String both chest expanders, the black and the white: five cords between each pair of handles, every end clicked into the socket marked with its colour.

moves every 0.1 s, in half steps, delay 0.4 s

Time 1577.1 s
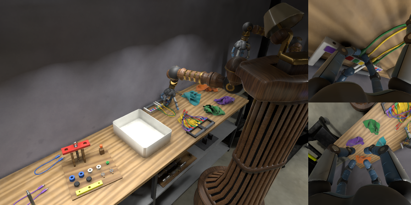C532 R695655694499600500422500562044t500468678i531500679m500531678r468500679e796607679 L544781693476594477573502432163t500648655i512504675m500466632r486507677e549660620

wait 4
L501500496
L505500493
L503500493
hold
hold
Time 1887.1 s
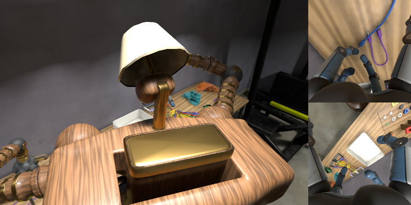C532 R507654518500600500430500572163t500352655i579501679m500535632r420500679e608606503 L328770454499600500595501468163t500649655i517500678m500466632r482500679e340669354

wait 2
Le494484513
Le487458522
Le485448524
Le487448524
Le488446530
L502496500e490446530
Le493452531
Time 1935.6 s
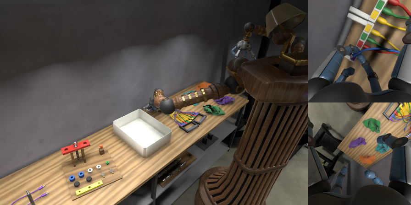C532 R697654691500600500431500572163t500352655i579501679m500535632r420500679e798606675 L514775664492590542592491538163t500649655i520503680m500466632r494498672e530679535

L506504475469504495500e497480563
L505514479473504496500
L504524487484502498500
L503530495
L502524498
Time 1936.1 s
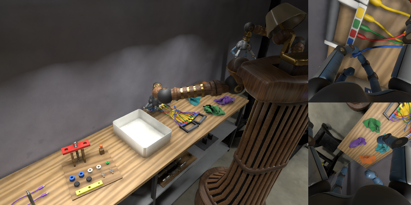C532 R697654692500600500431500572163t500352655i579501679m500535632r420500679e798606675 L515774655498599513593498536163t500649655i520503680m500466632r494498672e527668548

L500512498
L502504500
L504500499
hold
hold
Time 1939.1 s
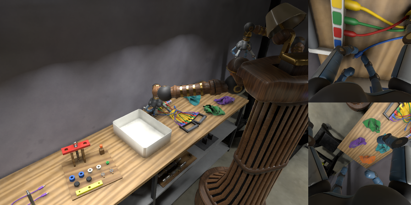C532 R697654691500600500431500572163t500352655i579501679m500535632r420500679e799606675 L516782651500600500599500516163t500649655i520501679m500466632r480500679e527669556

Li501499501
Li502500501r498500501
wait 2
Li487501495r512500496
hold
L502500500
hold
Li493500496
Lr508500496
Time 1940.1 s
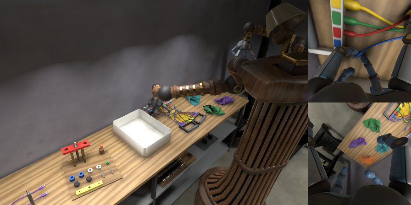C532 R697654691500600500431500572163t500352655i579501679m500535632r420500679e798606675 L516782651500600500599500516163t500649655i515500677m500466632r484500678e527669556

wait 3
L502492498
L504482497
L502478500
L502478500
hold
L502494498
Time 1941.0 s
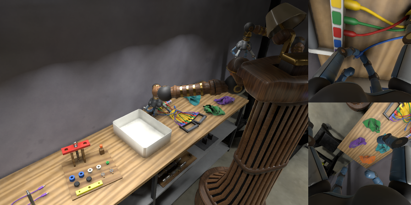C532 R697654692500600500431500572163t500352655i579501679m500535632r420500679e798606675 L516782651500600500599500516163t500649655i514500677m500466632r485500678e527669556

hold
hold
hold
hold
L504496499
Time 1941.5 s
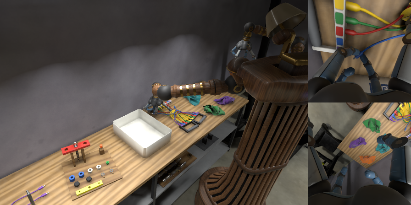C532 R697654691500600500431500572163t500352655i579501679m500535632r420500679e799606675 L516778651500600500599500516163t500649655i514500677m500466632r485500678e527667555

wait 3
L502488498
L502478502e497484508
L500474514504498501500
L498474527510498502500
L494484539516496502500
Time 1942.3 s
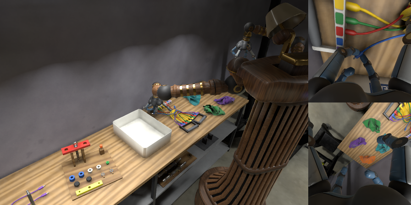C532 R697654692500600500431500572163t500352655i579501679m500535632r420500679e799606675 L516778651500600500599500516163t500649655i514500677m500466632r485500678e527667555

L493494550519494503500
L495500551519494503500
L497502545519496503500e504516514
L498506527e504510512
L499508508
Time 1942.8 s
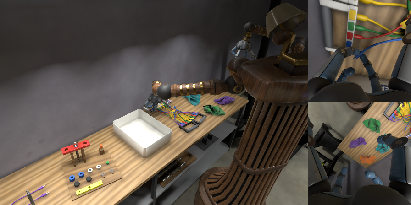C532 R697654691500600500431500572163t500352655i579501679m500535632r420500679e798606675 L514773659499600509598500519163t500649655i514500677m500466632r485500678e526665554

L502506500502500502500
hold
hold
hold
hold
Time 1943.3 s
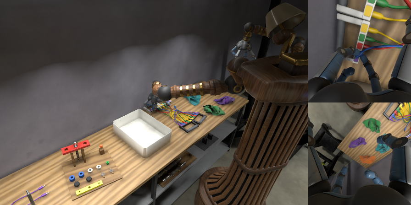C532 R697654692500600500431500572163t500352655i579501679m500535632r420500679e798606675 L513775667497598518598499521163t500649655i514500677m500466632r485500678e527669557

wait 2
L502500498502502500500
L502502498
L502504498502502502500
L504504499504502501500
L504504497504500501500
L502506498504500501500
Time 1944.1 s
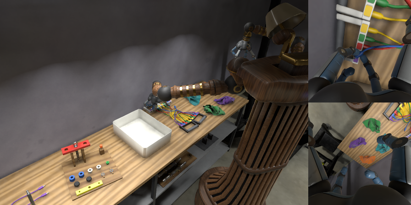C532 R697654692500600500431500572163t500352655i579501679m500535632r420500679e799606675 L513775667497598519598499520163t500649655i514500677m500466632r485500678e527670556

L502508500
L504510499504500499500
L504512499
hold
hold
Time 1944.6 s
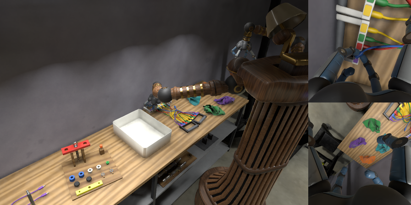C532 R697654691500600500431500572163t500352655i579501679m500535632r420500679e798606675 L513776667496597523598500520163t500649655i514500677m500466632r485501678e528671554

L502504500
L502498500
L502494500500500502500
L504490499
L504490497
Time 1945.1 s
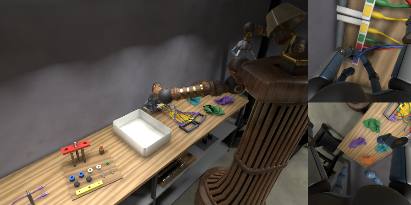C532 R697654691500600500431500572163t500352655i579501679m500535632r420500679e798606676 L513776667496597525598499520163t500649655i514500677m500466632r486500677e528672552

L502492498
hold
hold
hold
hold
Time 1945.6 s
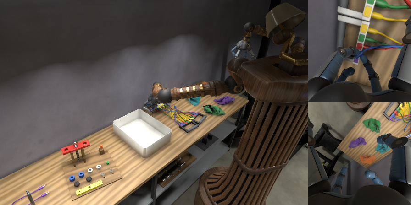C532 R697654692500600500431500572163t500352655i579501679m500535632r420500679e798606675 L513775667495597525598500520163t500649655i514500677m500466632r485500678e528671552

hold
L502500500494500499500
L502502500488502498500
L502502500
L504504499
L502504498502498500500e501502506
L501506496504500501500
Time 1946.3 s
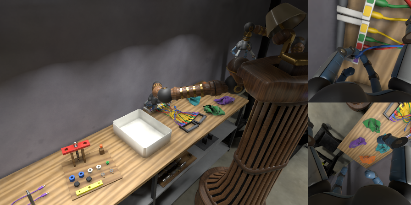C532 R697654691500600500431500572163t500352655i579501679m500535632r420500679e799606675 L513775667496598522598500519163t500649655i514500677m500466632r485500678e528671553

L501508496506500501500
L502510498
L504512497504500501500
L504514497504500501500
hold
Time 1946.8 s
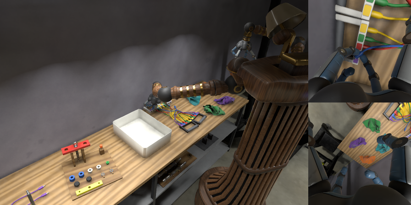C532 R697654691500600500431500572163t500352655i579501679m500535632r420500679e798606675 L513776667496598522598500519163t500649655i514500677m500466632r486501678e528670555

L502512498502500500500
hold
hold
L503506495
L503498495
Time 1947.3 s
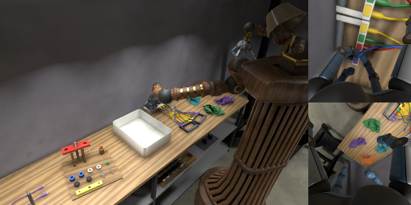C532 R697654691500600500431500572163t500352655i579501679m500535632r420500679e798606676 L513777668495597526598500519163t500649655i514500677m500466632r485500678e528672552

L502494498
L502488498
hold
hold
L504496499
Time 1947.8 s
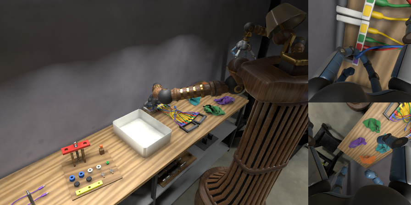C532 R697654692500600500431500572163t500352655i579501679m500535632r420500679e798606676 L513777667496597526598499519163t500649655i515500677m500466632r485500678e528672551

hold
hold
hold
hold
Li489500496r512500495
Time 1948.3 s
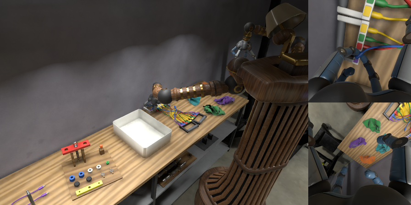C532 R697654691500600500431500572163t500352655i579501679m500535632r420500679e799606675 L513775667496597525598499519163t500649655i515500677m500466632r485500678e528672551

Li484500490r516500490
hold
hold
hold
hold
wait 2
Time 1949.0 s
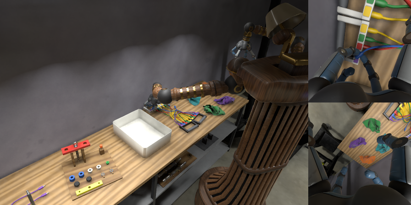C532 R697654691500600500431500572163t500352655i579501679m500535632r420500679e798606675 L513775667496597525598499519163t500649655i514500677m500466632r485500678e528672551

hold
L505498495500510500500
L507498491498520502500
L508496489496528503500e497488508
L512494488496534501500e497486508
L512494486496536501500e499494506
L512496484496536501500e499496506
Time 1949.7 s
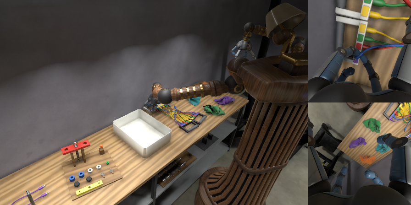C532 R697654692500600500431500572163t500352655i579501679m500535632r420500679e798606675 L514775667497597525599500514163t500649655i514500677m500466632r485500678e528672551

L512496486496536501500e499496508
L510496486494536501500e500494512
L510496486494536501500e500494512
L512496486496536501500e498492514
L512496486496536501500e500498512
